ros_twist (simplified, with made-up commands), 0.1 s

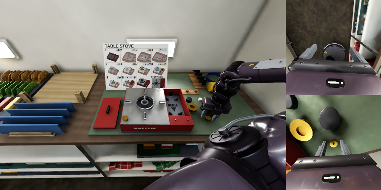R 215 -549 29, 0 0 -100, -78 -63 0, 45. L 354 447 163, 0 0 -100, 71 -71 0, 110. Base. Head -36 43. Camera 120 -50 539, 59 -43 -68, -59 -81 0

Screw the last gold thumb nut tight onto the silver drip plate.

right_twist: {linear: {x: -0.001, y: 0.001, z: -0.009}, angular: {x: 0.00, y: 0.00, z: 0.00}}
right_gripper: {position: 0.045}
left_twist: {linear: {x: 0.000, y: 0.000, z: 0.000}, angular: {x: 0.00, y: 0.00, z: 0.00}}
left_gripper: {position: 0.110}
cmd_vel: {linear: {x: 0.000, y: 0.000}, angular: {z: 0.00}}
head: {pan: 0.00, tilt: 0.00}
